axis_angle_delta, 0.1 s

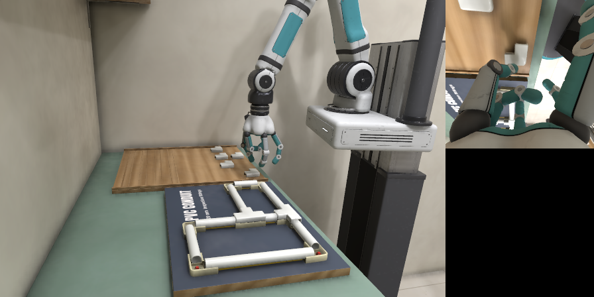R 362 89 74, -1 1 -100, -80 60 1, 59, tips 0 -19 147, 111 -36 130, 33 47 147, -21 30 146, 20 6 93. Base. Camera 468 1034 387, 1 -96 -28, -100 -1 3

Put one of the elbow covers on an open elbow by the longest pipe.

position: 0.4 -1.2 -1.8; rotation: -0.10 -0.10 0.99 5.1; thumb: 0.0 0.0 0.0; index: 0.1 0.0 -0.1; middle: 0.0 0.0 0.0; ring: 0.0 0.0 0.0; little: 0.0 0.0 0.0
base: 0.0 0.0 0.0
